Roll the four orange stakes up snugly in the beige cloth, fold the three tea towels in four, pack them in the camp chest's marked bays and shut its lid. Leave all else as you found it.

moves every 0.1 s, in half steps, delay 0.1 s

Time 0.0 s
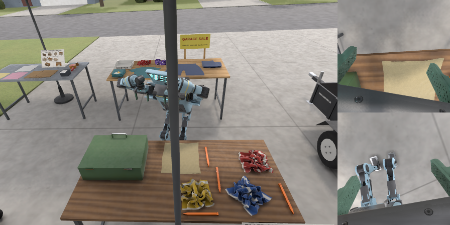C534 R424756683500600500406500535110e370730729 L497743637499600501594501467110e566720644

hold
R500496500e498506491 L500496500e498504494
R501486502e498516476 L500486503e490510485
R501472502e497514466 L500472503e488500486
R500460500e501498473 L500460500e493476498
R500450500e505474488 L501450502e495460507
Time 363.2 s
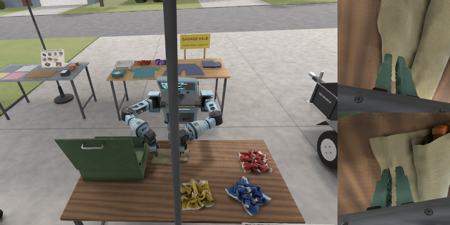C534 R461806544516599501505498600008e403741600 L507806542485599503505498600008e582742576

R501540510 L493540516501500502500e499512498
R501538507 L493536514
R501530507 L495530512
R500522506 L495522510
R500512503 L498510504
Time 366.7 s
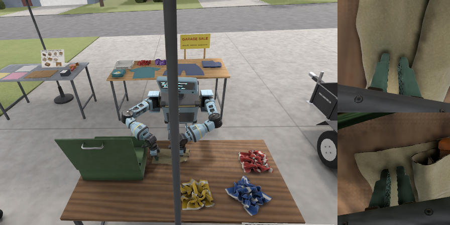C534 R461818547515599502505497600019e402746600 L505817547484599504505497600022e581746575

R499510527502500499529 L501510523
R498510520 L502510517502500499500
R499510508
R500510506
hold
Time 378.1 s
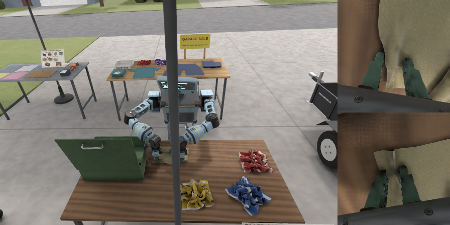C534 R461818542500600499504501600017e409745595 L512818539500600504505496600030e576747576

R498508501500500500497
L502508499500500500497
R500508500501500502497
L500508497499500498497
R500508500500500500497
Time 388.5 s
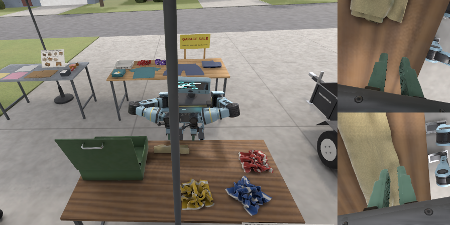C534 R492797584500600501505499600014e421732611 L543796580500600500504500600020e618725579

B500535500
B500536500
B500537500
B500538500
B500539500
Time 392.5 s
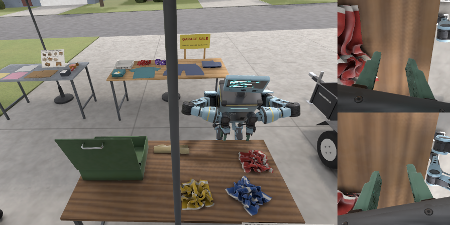C534 R602795576500600501475500597041e529731601 L652795573500600500533500594040e727727575

R530492485501464502500 L524492488500538497500
R530492485500462500500 L525492489500538500500
R531492487500462500500 L525492489500538500500
R530494485498462501500 L525494489500538500500e519498507
R530492485498464501500 L525494489499538498500e522498507
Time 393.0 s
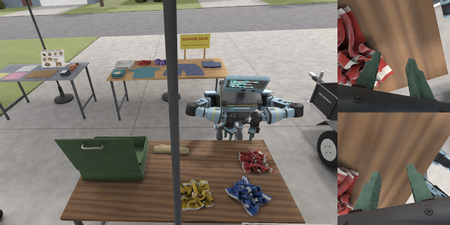C534 R610793572500600501443500582041e537730595 L659792570500600500564500577040e734729576

R530492485500464500500 L525492489499538498500e521504506
R530492485500462500500 L525494489502538499500e521506506
R530494485500462500500 L525494486502536499500
R531492487500462500500 L525492486500536500500
R530492485500462500500 L524492488500538500500
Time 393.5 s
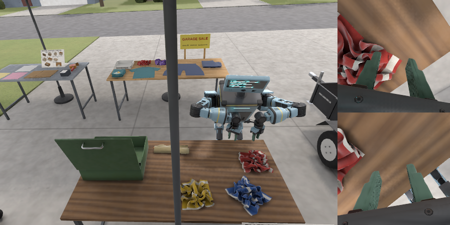C534 R619791567500600500416499554041e546730589 L666790566500600500589500547040e741730578

R530492485500462500500 L525492489500538500500
R530492485500464500500 L525494489500538500500
R530494485500464500500e529494488 L525494489500538500500
R530494485499462498500 L525494489502538499500
R530492485499464498500 L522492489502536499500
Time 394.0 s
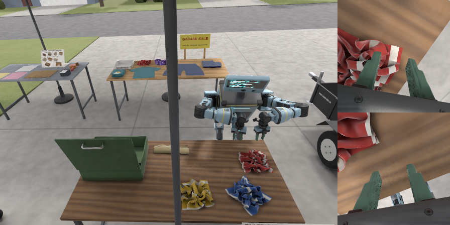C534 R626789564499600501403499525041e552730586 L672789563500600500599500516040e746732580

R525494489500470500500 L518494490500530500500
R516496491500480500500 L515496493500522500500
R507498496500490500500
hold
R500500500 L500500500500500500500
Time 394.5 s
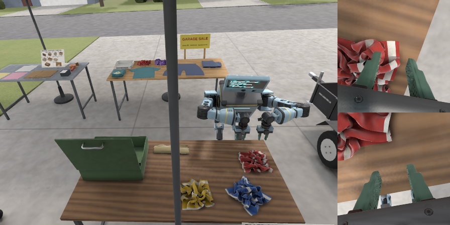C534 R631787561500600500400500505041e558731583 L676788562500600500600500495040e750734581

hold
hold
R505514496500498500489 L500514497500496500489
R508530491 L500530494500490500500e502506499
R510550484500496500500 L501548489500484500500
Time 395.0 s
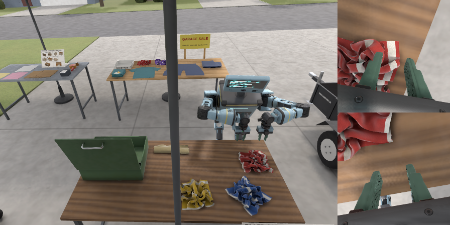C534 R631790561500600500400500504031e558731583 L676790561500600500600500497029e750734581

R513560478499496498500 L501558486499480498500
R516566479499496498500 L501566486500478500500
R514566480500496500500 L502564487498478501500
R511560482500496500500 L502558490498484501500
R507552486e513520494 L499550493500490500500
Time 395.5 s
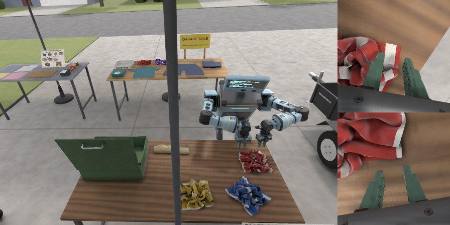C534 R635808555500600500400500500030e563742579 L676807558500600500599500517029e749742579

R503542492e507516496 L498542494
R500536494 L497536497
R499528496 L499530498
R500518497 L499520498
R502512499 L499510498
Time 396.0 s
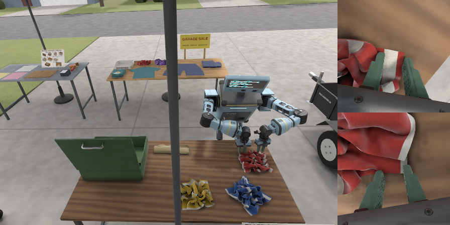C534 R635817553500600500400500500030e565746578 L676816557500600500598500519029e748747578

hold
L500500500
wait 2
R499500498 L497500503
R500500497 L491502505
R502502496 L491502505e492494497
R502506499 L494504502
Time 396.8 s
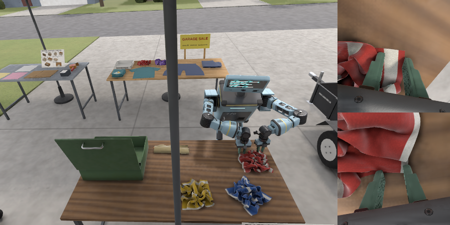C534 R636817553500600500400500500030e565747578 L675817557500600500598500519029e747747578

R500508500 L498506501
R500508500 L500510500
R500500500 L500500500
hold
hold
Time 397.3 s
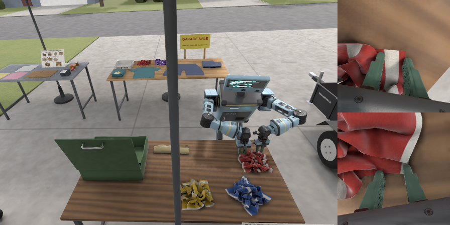C534 R636818553500600500400500500030e565747578 L674817557500600500598500519029e746747577

hold
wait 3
R500504500 L501502502
R500506500 L501504502
L502506499
R500506500 L502506499
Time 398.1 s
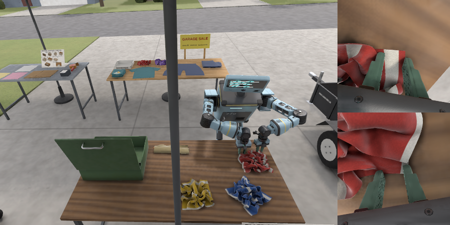C534 R636818553500600500400500500030e565747578 L674817557500600500598500519029e747747578

R500508500 L500506500
L500508500
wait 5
L502506499500498500500
hold
L500508500500500500500
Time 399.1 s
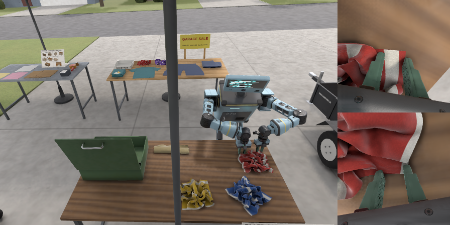C534 R636818553500600500400500500030e565747578 L674817557499600499598501520029e747747578

hold
hold
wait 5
L502506499501500502500
hold
L500508500
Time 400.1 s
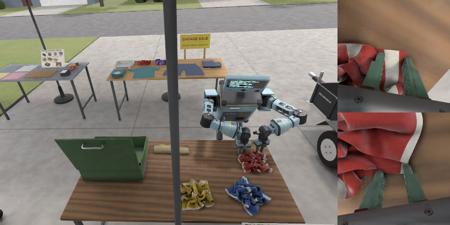C534 R636818553500600500400500500030e565747578 L674817557498600499598503520029e748748578

R500508500
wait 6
L502508499500500500500
hold
L500506500501500502500
hold
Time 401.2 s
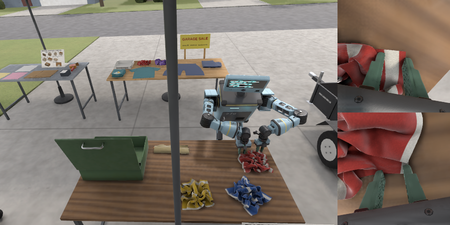C534 R636818553500600499400500500030e565747578 L674818557497600498598503520029e748748578

L499508498
hold
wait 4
R500508500502498499497 L500506500502500499497
hold
R500508500500500500497
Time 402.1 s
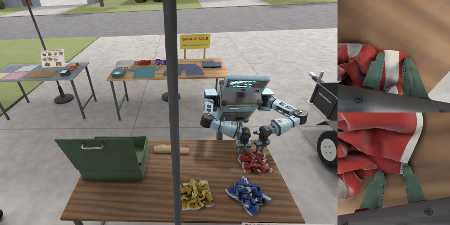C534 R636818553500600500400500499027e565747578 L674818557496600499598504520026e748748578

L502508499500500500497
R500508500501500502497
R500506500 L503506500500500497497
R500506500502500499497
L502506499502500499497
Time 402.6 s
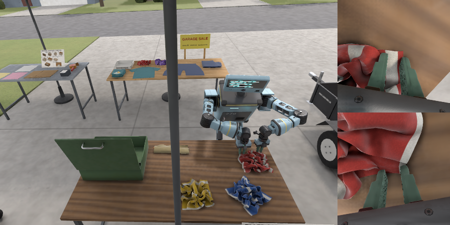C534 R636818553500600500400500499019e565747578 L674818557496600499598504520020e748748578

R500508500500500500497
L503508500502500499497
R500506500502500499497
L502508499502500499497
R502508499501500502497
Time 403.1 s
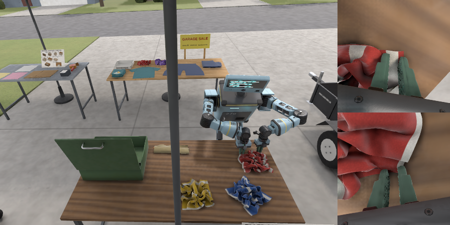C534 R636818553501600500400501499015e565747578 L674818557496600499598504519012e748748578

R502508499501500502500 L503506500499500498497
R502506499500500500497
R500506500 L504508499502500499497
R500506500502500499497
L502506499502500499497
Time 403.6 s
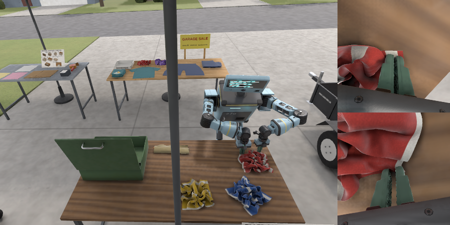C534 R636818553500600499400500500003e565747578 L674818557496600499598504519002e748748578

R500508500500500500497
hold
hold
R500506500
hold
hold
R500508500
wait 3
R500506500 L499508498
hold
hold
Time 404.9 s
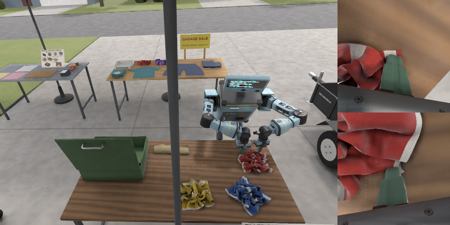C534 R636818553500600499400500500000e565747578 L674818557497600499598503519000e748748578

R500500500 L502502499
R500492500 L502496499
hold
R500496500
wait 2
R507490499500500500540 L494496500500500500540
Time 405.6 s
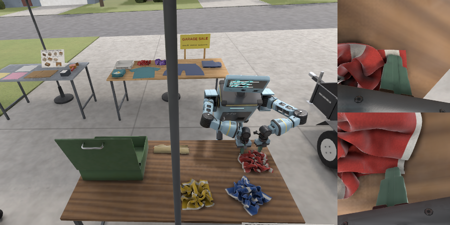C534 R636817553500600500400500500000e565747578 L674817557497600499598503519000e748748578

R513482500500500500540 L489492499500500500540
R517486496500500500540 L486494496500500500539
R516496491500500500527 L490498495
R510502494 L495500497
hold
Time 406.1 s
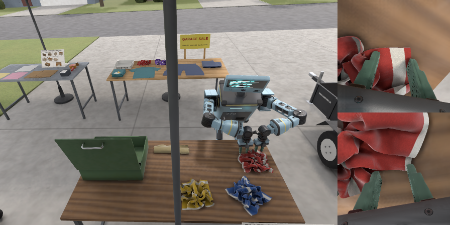C534 R639814551500600500400500500046e568746578 L672816557497600499598503519046e746747577

hold
hold
R497504497500502500500 L498502501500492500500
R498510494500506500500 L497504503500484500500
R496514493500508500500 L495504504501480502500
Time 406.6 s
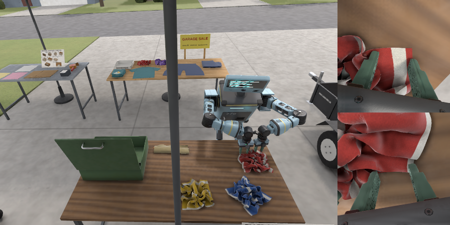C534 R639815551500600500400500502046e568747578 L671816557497600499597503525046e746748577

R498512494500506500500 L495502504501482502500
R499506496500504500500 L498502501500490500500
hold
R500502500
hold
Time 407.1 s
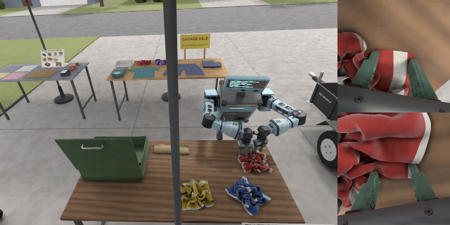C534 R639817550500600500400500505046e569748577 L671817557497600499594503533046e745748577

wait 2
L500502500
R500504500 L500504500
R500508500 L500506500
R500508500 L500508500
R500508500 L500510500
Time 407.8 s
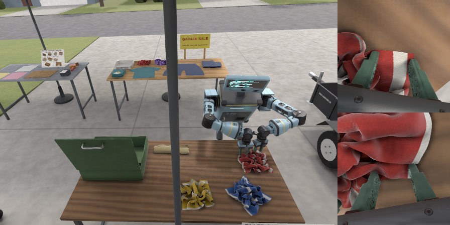C534 R639818550500600499400500505046e569748577 L671818557497600499594503533046e745749577

R500500500 L500500500
hold
hold
hold
hold
hold
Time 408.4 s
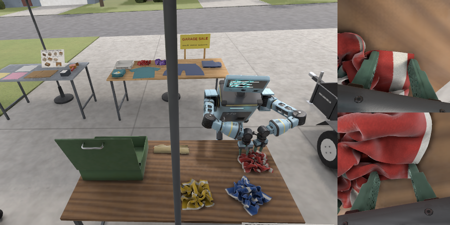C534 R639818550500600499400500505046e569748577 L671818557497600499594503533046e745749577

R500502500 L500502500
R500504500 L500504500
R500506500 L500506500
R500506500
R500508500 L500508500
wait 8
R500508500501500502500 L500506500502500499500
hold
L500508500
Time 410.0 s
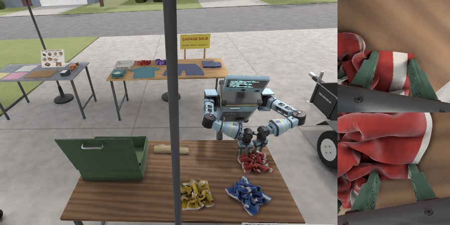C534 R639818550499600500400499505046e569748577 L671818557498600500594502533046e744749576

hold
R500506500
hold
R500508500
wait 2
L500508500502498499500
L501508502
R498508501501500502500 L501508502502500499500
hold
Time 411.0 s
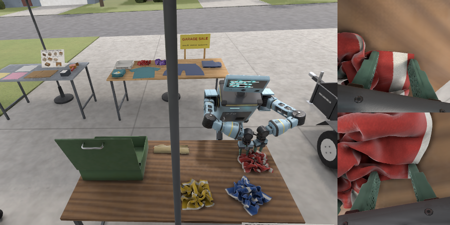C534 R639818550499600500400499505046e569748577 L671818557499600500594501533046e744749576

hold
hold
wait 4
R500506500500500500497 L501508502502500499497
hold
R500508500502500499497 L500506500502500499497
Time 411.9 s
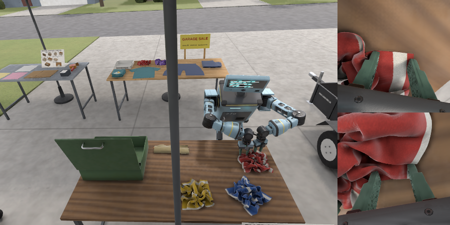C534 R639818550498600499400498505043e570748577 L671818557499600500594501533043e744748576

hold
R498506501500500500497 L502508499500500500497
hold
R500508500500500500497 L503508500502500499497
hold
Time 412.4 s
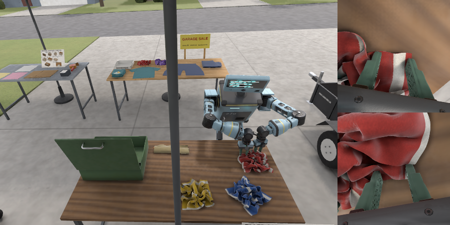C534 R639818550498600499400498505035e569748577 L671818557499600500594501533036e744749576

R500506500503500500497 L500506500502500499497
hold
R500508500500500500497 L501508502500500500497
hold
R500506500500500500497 L503506500502500499497
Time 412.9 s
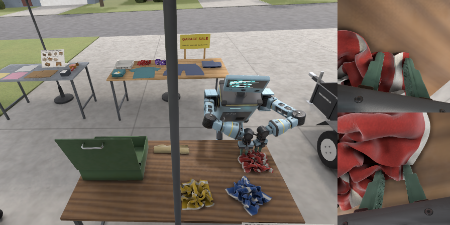C534 R639818550498600499400498505030e570748577 L671818557499600500594501533031e744749576

hold
R500508500502500499497 L500508500502500499497
hold
R500506500500500500497 L500508500500500500497
L500506500
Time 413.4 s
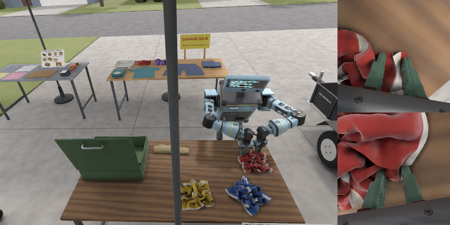C534 R639818550499600500400499505022e569748577 L671818557499600500594501533022e744749576

R500508500500498500497 L503506500502500499497
hold
R500506500502500499497 L500508500502500499497
hold
R500508500500500500497 L500506500500500500497
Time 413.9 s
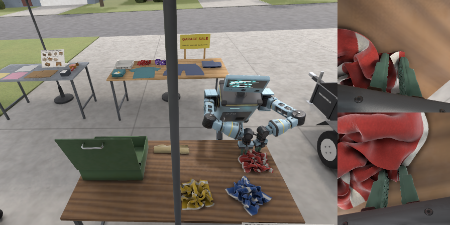C534 R639818550499600500400499505018e569748577 L671818557499600501594500533016e744749576

hold
R500508500501500502497 L503506500500500500497
hold
R500506500500500500497 L500508500502500499497
hold
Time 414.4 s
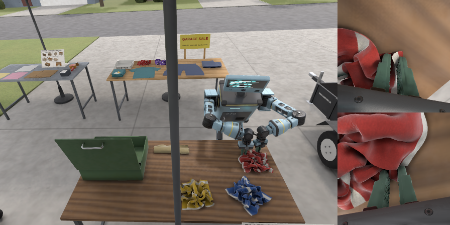C534 R639818550498600499400498505013e570748577 L671818557499600500594501533008e744749576

R499508498502500499497 L500506500502500499497
hold
hold
hold
R498506501 L500508500
hold
hold
R500508500 L500506500
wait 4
R500504500500500500496 L500504500500500500497
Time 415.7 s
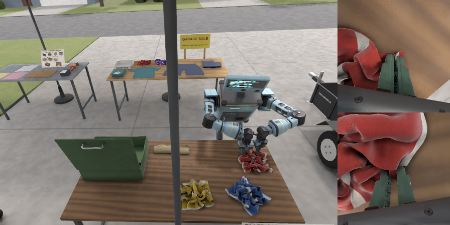C534 R639818550499600500400499505012e569748577 L671818557500600501594500533003e744749576

R500500500 L500500500
R500496500 L500496500
R498490501 L500488500
R493480504 L500478500500504500500
R485470505500500500497 L501470502500508500500
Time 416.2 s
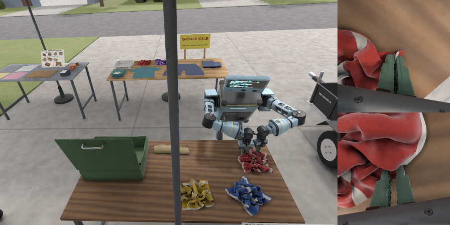C534 R638816550499600500400499505010e568747577 L671815558500600501595500532002e744747576

R478458508500500500497 L503458503500514500500
R471450512500498500497 L504448505500520500500
R466446516 L502444506500522500500
R466444516502500499500 L502442506500520500500
R466442516 L504442507502518499500
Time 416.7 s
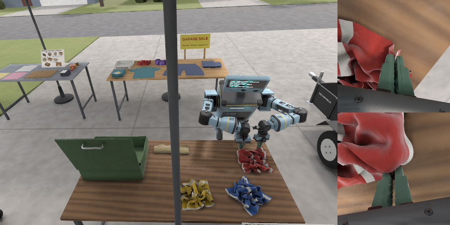C534 R630802554499600500400499504006e559740581 L672802559499600500599501516002e746741578

R467438520 L504436507502518499500e505462509
R468432525 L502430511500514500500
R470426526e470458523 L499426514500512500500
R470424526e471458525 L500424516500510500500
R471422528e474460525 L500422516500510500500
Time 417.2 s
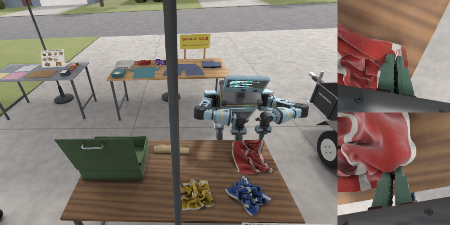C534 R622783560500600500400500504006e550730587 L673782562500600500600500503002e747731580

R471422528e477462525 L500422513502508499500
R472424526e478462527 L500426513502508499500
R477440522 L499440511500508500500
R485456516 L499456508500506500500
R491478508 L501478504
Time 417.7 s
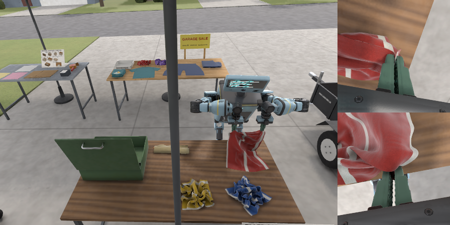C534 R616766567500600500400500504006e545723592 L673766565500600500600500496002e746724583

hold
L500500500
hold
hold
hold
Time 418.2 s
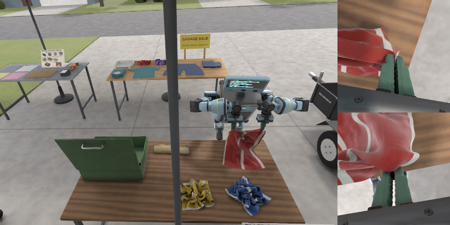C534 R615764567500600500400500504006e544721593 L673764566500600500600500495002e746723583

L500500500500502500500
hold
hold
hold
hold
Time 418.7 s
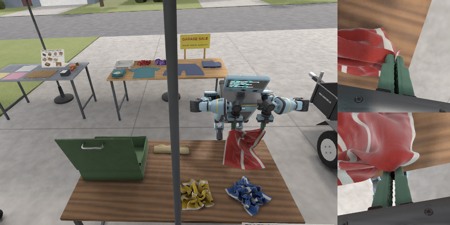C534 R615764567500600500400500504006e544722593 L673764566500600500600500495002e746723583

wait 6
R500494500e502504496 L500494500
R500482500e502512490 L500484500e498510491
R500470500e504510486 L498472501e494512487
R500460500498500501500e505498490 L500462500498500501500e494500490
R500450500e508488493 L500450500e492488494
R501454502e506486495 L500454500e490486495
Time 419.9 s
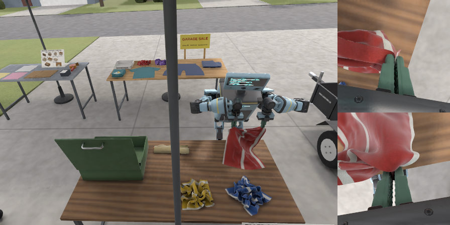C534 R615757567499600500400499504006e546722591 L673756566499600499600501495002e745723581

R500456500e506480498 L498456501e490478498
R500464500500500500500e503478500 L498464501e494476500
R501460502499500498500e503474503 L500460500499500498500e496470501
R501456502e504466505 L500456500e495466504
R500454500e507464505 L501454502e495466504
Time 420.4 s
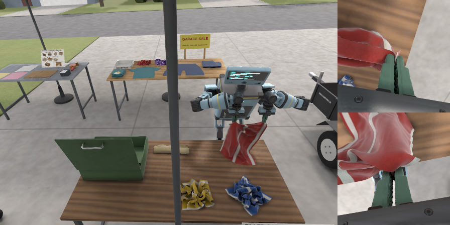C534 R615744567500600499400500504006e547714591 L673744566500600499600500495002e743715581

R500456500498500501500e505466503 L501456502e495468504
R500464500e504472505 L500464500e495472507
R498464501e504470507 L498464501500500500500e497470508
R500458500e505462512 L498458501498500501500e498460513
R501454502e506458513 L498454501e497458515
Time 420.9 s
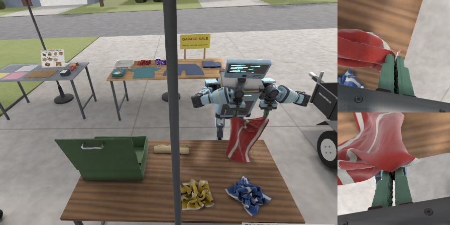C534 R615734568499600498400500504006e548708592 L673734566500600499600500495002e742708583

R501458502e507462515 L501458502e495462515
R500460500e507462518 L500460500e494462518
R500464497e507464520 L502464499e494464521
R500472497e508468522 L502474499502500499500e493468522
R500488497503500500500e508482519 L500490497e493480519
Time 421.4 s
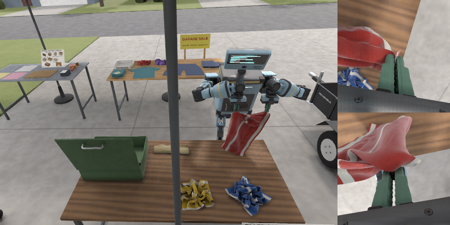C534 R615723568499600498400499504006e550697597 L673722566499600498600500495002e740697587

R500502497504500499500e507500508 L499502496503500500500e492498509
R500508497 L499508496
hold
hold
hold
